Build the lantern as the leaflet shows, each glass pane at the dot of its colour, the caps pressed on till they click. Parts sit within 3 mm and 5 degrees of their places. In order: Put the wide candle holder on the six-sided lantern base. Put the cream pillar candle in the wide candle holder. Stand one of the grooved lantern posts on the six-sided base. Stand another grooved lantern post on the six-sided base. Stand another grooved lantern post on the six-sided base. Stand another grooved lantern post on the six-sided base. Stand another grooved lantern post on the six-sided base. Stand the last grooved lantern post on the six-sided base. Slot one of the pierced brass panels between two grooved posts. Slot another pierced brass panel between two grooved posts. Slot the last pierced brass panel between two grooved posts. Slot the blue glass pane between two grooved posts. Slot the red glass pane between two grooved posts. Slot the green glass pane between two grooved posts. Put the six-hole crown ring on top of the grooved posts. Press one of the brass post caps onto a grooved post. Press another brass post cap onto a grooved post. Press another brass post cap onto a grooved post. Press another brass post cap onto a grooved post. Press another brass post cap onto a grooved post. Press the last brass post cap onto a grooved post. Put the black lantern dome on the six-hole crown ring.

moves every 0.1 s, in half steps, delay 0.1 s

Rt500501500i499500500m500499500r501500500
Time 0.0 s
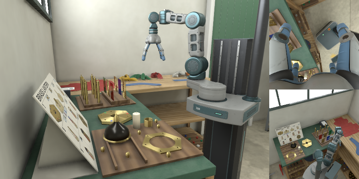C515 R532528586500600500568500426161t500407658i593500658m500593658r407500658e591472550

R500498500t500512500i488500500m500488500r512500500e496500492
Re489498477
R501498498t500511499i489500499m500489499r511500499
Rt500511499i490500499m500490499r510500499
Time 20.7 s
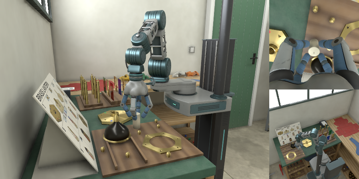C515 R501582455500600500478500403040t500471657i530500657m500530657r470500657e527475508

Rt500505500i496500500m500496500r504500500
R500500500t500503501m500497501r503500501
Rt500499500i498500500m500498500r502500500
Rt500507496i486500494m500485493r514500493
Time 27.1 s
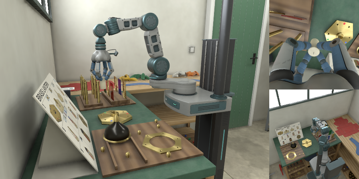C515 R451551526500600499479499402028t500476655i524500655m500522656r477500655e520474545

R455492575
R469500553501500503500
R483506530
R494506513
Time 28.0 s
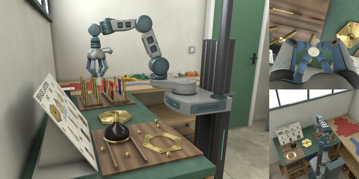C515 R443550541501600500480500402028t500476655i523500655m500522655r477500656e513476550

R513500481
R516500478
R517500476
R516500478
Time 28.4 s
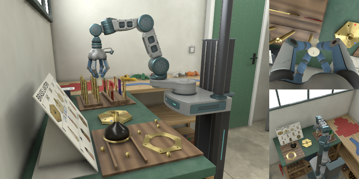C515 R446550537500600500479500402028t500476655i523500655m500522655r477500655e517475548

R515498482
R514498484
hold
hold
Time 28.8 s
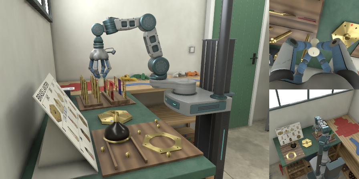C515 R449550533500600500479500402028t500476655i523500655m500522655r477500655e519474547

hold
hold
R505498491500498500500
R511500481
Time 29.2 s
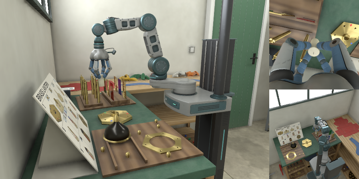C515 R449550533500600500479500402028t500476655i523500655m500522655r477500655e519474547

R520510460502498501500
R530526443
R539538425502500501500
R544544416504502501500
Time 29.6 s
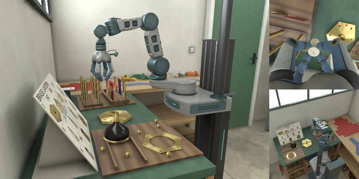C515 R455555521499600502480501402028t500476655i523500655m500522655r477500655e522473543

R548546411504504501500
R550546411503506503500
R550544411503504503500t500514494
R547542413503502503500
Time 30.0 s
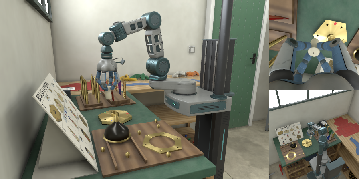C515 R465565503497600505477504403028t500476655i523500655m500522655r477500655e524473535

R542540421501498503500
R534536438499496502500
R521528465499496502500
R510522484
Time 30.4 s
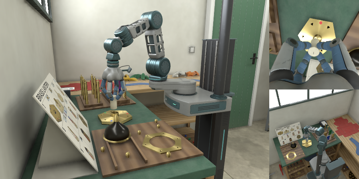C515 R472572489496600506478505402028t500475655i523500655m500522655r477500655e523474527

R502512494
hold
hold
hold
R501502503
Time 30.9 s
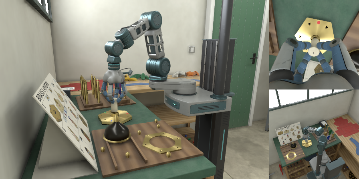C515 R472574489495600505479504402028t500475655i523500655m500522655r477500655e523474526

R501506503
R500508500501500498500
R500510500
R500510500
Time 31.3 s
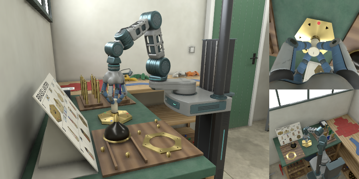C515 R472575489496600506479505402028t500475655i523500655m500522655r477500655e522474526

R500510500
R500510500
R500512500
R500512500
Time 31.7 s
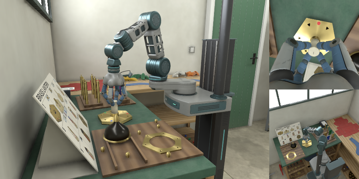C515 R472578489496600506479505402028t500475655i523500655m500522655r477500655e521475525

R500512500
R500512500
R502510501
R500510500
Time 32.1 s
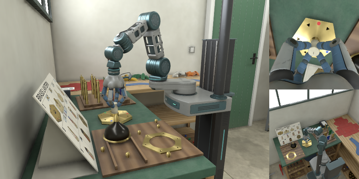C515 R472581489496600506479505402028t500475655i523500655m500522655r477500655e520475524

R500510500i476499487r525499486
R500512500
R500512500
R500510500
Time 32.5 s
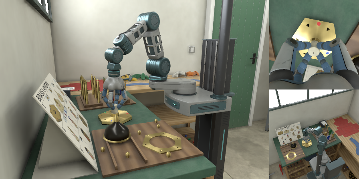C515 R473583489496600506479505402028t500475655i523500655m500522655r477500655e519475523

R500510500
R499512502
R500500500
hold
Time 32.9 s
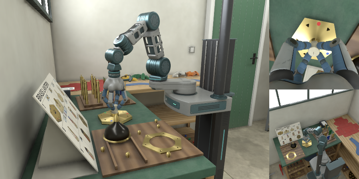C515 R473583489496600506479505402028t500475655i523500655m500522655r477500655e519475523

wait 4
Rt500507497i487499494m500488494r513499494
Rt500501500i499500500m500499500r501500500
Rt500498500i502500500m500502500r498500500
Rt500498500i502500500m500502500r498500500
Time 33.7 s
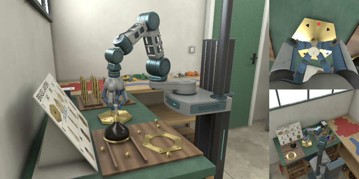C515 R473583489496600506479505402032t500474656i526500656m500524656r475500656e519475523

hold
hold
R499500502
hold
hold
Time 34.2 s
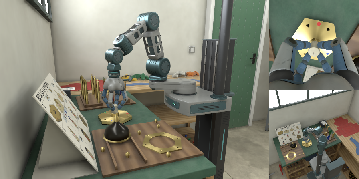C515 R473583489496600506479505402034t500473656i526500656m500525656r474500656e519475523

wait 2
Rt500494501i506500501m500507501r494500501
Rt500493501i507500501m500509501r492500501
Rt500494501i507500501m500508501r492500501
Rt500497501i505500501m500505501r495500501
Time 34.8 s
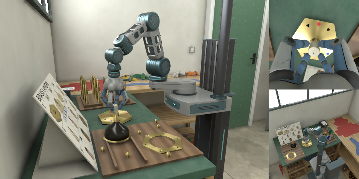C515 R472583489496600506479505402046t500467656i531500657m500532657r468500657e519475523

R500492500t500498501
R500480500
R500470500
R499464502m500501500
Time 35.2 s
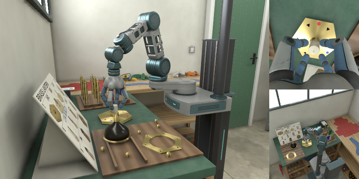C515 R472581489496600506479505402051t500465657i535500657m500535657r465500657e520475524

R492460512t500512500i489500500m500489500r511500500
R484456528500502500500t500505499i493500498m500493498r507500498
R473448548498504499500t500503500i497500500m500497500r503500500
R463440565499502497500t500504500i496500500m500496500r504500500
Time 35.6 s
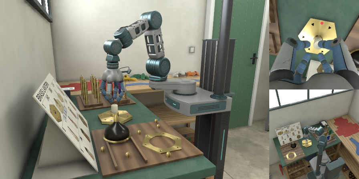C515 R469570494496600505478504403038t500471657i528500656m500528656r472500656e523473530

R455438575499500497500t500504500i498500501m500497501r503500501
R453440581497498497500t500505500i496500500r504500500
R452444585497496497500t500504498i495500498m500495498r505500498
R450452590497496497500t500511495i484500493m500484493r516500493
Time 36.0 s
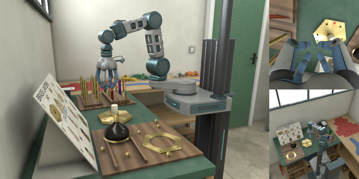C515 R460557511498600503479502402030t500476657i525500657m500525657r476500657e524473539

R447464592497496497500t500502500i497500499m500496499r504500499
R446472594t500505499i492500497m500492497r508500497
R447478592498500499500t500494503i508500504m500507504r493500504
R450484584498502499500i506500503r493500503
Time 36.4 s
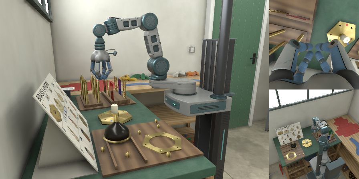C515 R450551529500600501481501402015t500482655i517500654m500516654r484500654e520474544

R460494567
R475502542500502500500
R489504519i501500501
R495502507
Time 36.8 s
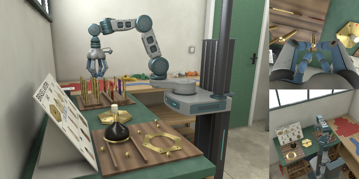C515 R443550541501600500480500402027t500477657i523500657m500523657r477500657e514476549

hold
hold
hold
R501510498500502500500
R501524498
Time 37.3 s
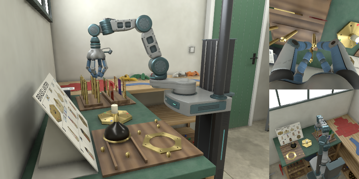C515 R442550541500600500480500402028t500477657i524500658m500523657r477500657e513476549

R500542500
R500556500
R500560500
R500556500501502503500
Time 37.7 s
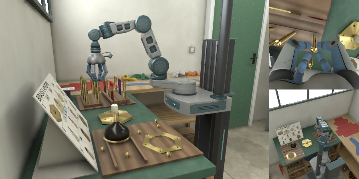C515 R442558541501600500479500402028t500476657i524500658m500523657r477500657e512477549

R500542500
R502526501t500505500i495500500m500495500r505500500
R500514500t500510500r510500500
Rt500505500i495500500m500495500
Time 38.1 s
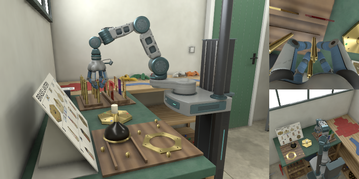C515 R442568541500600501478500402023t500479657i521500658m500521658r479500657e510478549

Rt500505500i495500500m500495500r504500500
R500500500t500499500i495500500m500497500r499500500
Rt500505498i493500497m500493497r507500497
Rt500512493i483500490m500483490r519500490
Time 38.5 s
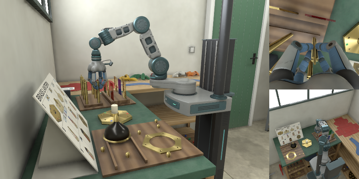C515 R442568541500600501478500402016t500483658i517500658m500518658r483500658e510478549

R500498500t500513493i482500489m500481489r521500489
R500488500i483500490m500483490r518500490
R500474500t500512494i482500489m500481489r519500489
R503470499t500514492i479500487m500478487r522500486
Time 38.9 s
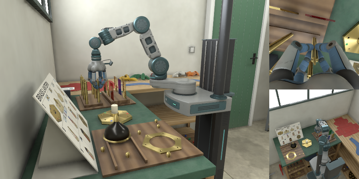C515 R442567541500600501478500402013t500485657i516500657m500517657r485500657e510478549

R506470494t500511494i482500490m500482489r519500489
R520474479t500513493i480500488m500479487r522500487
R535478461500498500500t500515491i476500485m499475484r525500484
R553484440t500518490i473500483m499472482r528500482
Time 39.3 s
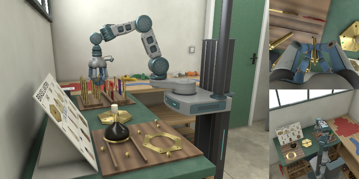C515 R445561538499600500478500402012t500485656i516500657m500516657r486500657e513476548

R565486427i473500482r528500481
R572488421
R574492422m499472482
R576500422
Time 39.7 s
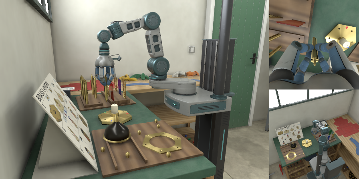C515 R461559521499600501479500402012t500486656i516500657m500516657r486500657e526472544

R576506421499500497500e536496493
R572506419
R569506418
R567508415
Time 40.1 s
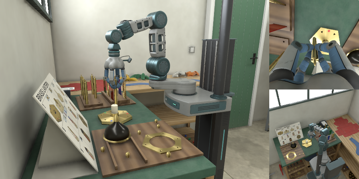C515 R476560504499600500479500402012t500486656i516500657m500516657r486500657e533472541

R567508417501498498500
R558510431
R544512445498498499500
R526512467498498499500m499472481
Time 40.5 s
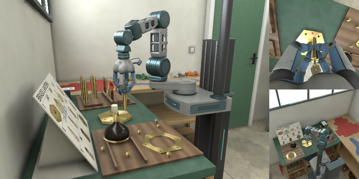C515 R487563490500600501480501402012t500486656i516500657m500516657r486500657e535472537

R512512485
Rm499472481
Rm499472481r529500481
Rm499472481
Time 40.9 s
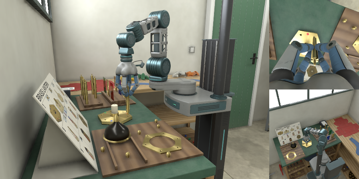C515 R490565487500600500480500402012t500486656i516500657m500516657r486500657e535472535

Ri472500482m499472481
R500500500m499472481
R499504502499500502500m499472481
R501508503m499472481
R501508503499500502500i473500482m498472481
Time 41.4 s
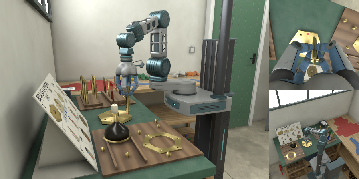C515 R490565487499600500480500402012t500486656i516500657m500516657r486500657e535472536

R501510503m498472481
R500510500m498472481
R500510500m498472481
R500510500m498472481
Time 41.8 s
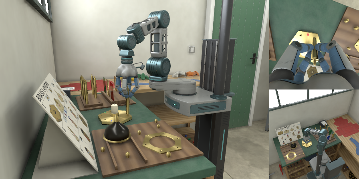C515 R490568487499600500480500402012t500486656i516500657m500516657r486500657e535472535

R500510500m498472481
R500510500m498472481
R500510500m498472481
R500510500m498472481
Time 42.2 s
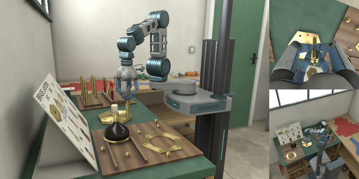C515 R490570487499600500480500402012t500486656i516500657m500516657r486500657e534472534

R500498500m498472481r529500480
Rm498472481
Rm498472481
Rm498472481
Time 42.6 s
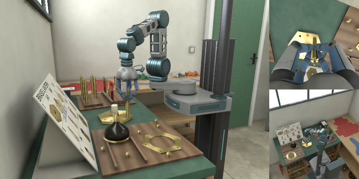C515 R490571487499600500480500402012t500486656i516500657m500516657r486500657e534472534

Rm498472481
Rm498472481
Rt499516490i474500483m498473482r528500481
R500500500t500508496i487500493m499486493r514500492
Rt500499500i501500500m500501500r499500500
Rt500498500i502500500m500502500r498500500
Rt500496500i504500500m500504500r496500500
Rt500494500i505500500m500505500r493500500
Rt500494500i506500500m500506500r493500500
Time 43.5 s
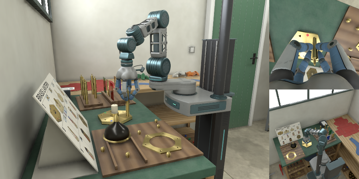C515 R490571487499600500480500402021t500481656i520500657m500520657r481500657e534472534

Rt500496500i503500500m500503500
Rt500498500
Rt500499501
hold
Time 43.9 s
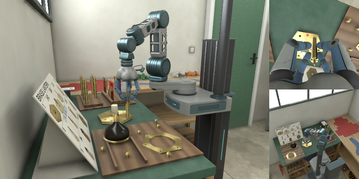C515 R490571487499600500480500402029t500476657i524500657m500524657r476500657e534472534

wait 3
Rt500505498i494500498m500493498r506500498
Rt500501500i500500501m500500501r501500500
Rt500506498i492500497m500492497r508500497
Rt500498501i502500501m500502501r498500501
Rt500504498i493500497m500493497r506500498
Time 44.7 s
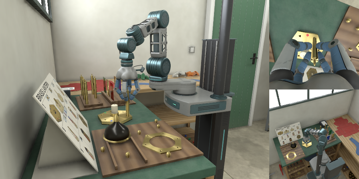C515 R490571487499600500480500402022t500479657i521500657m500520657r480500656e534472534

R500496500t500504498i492500497m500492497r507500497
R500486500t500503499i495500498m500495498r504500498
R500470500t500497501i503500501m500503501r497500501
R502450501t500495502i507500502m500507502r494500502
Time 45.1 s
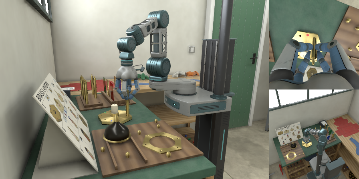C515 R490570487499600500480500402015t500482655i517500655m500516655r483500655e534472534

R499436502t500495501i507500502m500508502r494500502
R497432503t500497501m500505502
R489436509i502500501m500502501r498500501
R469440521
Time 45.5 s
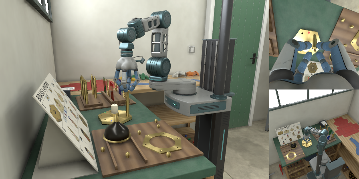C515 R489555488498600499480499402028t500476657i523500657m500523657r477500657e538472539

R450444535
R430454550
R418464560
R409478566501498498500
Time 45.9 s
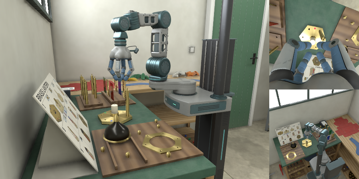C515 R480545494499600499480499402029t500476657i524500658m500524658r476500657e536472539

R407488567
R407496567500498500500
R409502566
R409506568501498503500
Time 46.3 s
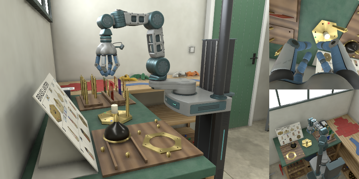C515 R461542508500600499482500402029t500476657i524500658m500524658r476500657e526473539

R407510567
R409516566500498500500
R410522564500498500500
R416526560
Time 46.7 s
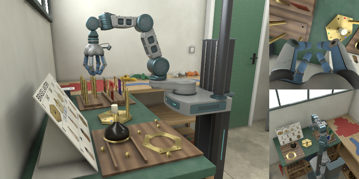C515 R439544524501600500484500401029t500476657i524500658m500524658r476500657e507479541

R427526553
R449524537
R472520520
R489512507
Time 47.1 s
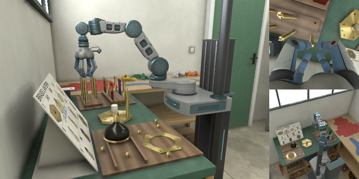C515 R426549534501600500484500401029t500476657i524500658m500524658r476500657e497485543

hold
hold
hold
hold
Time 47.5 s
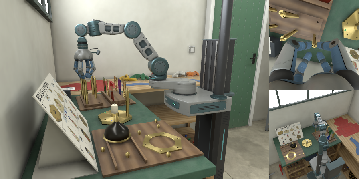C515 R425550535500600500484500401029t500476657i524500658m500524658r476500657e496485543

hold
R499510497
R499522497
R501540498
